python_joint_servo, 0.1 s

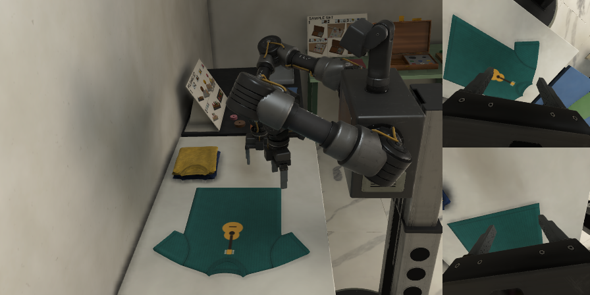R joints 103 42 -125 125 -63 -6 79, 417 -292 138, 0 0 -100, -100 0 0, 90. L joints 119 0 -104 128 -61 14 -125, 339 20 273, 0 0 -100, -29 96 0, 92. Torso joints 776. Base. Camera 323 1253 1112, 14 -85 -50, -99 -11 -8
right.servo_j([1.799, 0.726, -2.182, 2.181, -1.096, -0.112, 1.377])
right.gripper.move(0.090)
left.servo_j([2.075, -0.008, -1.820, 2.229, -1.065, 0.251, -2.181])
left.gripper.move(0.092)
torso.move(0.776)
base.move(0.000, 0.000, 0.000)

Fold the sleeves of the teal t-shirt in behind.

right.servo_j([1.769, 0.716, -2.184, 2.165, -1.084, -0.135, 1.372])
right.gripper.move(0.084)
left.servo_j([2.031, 0.031, -1.865, 2.240, -1.073, 0.198, -2.089])
left.gripper.move(0.087)
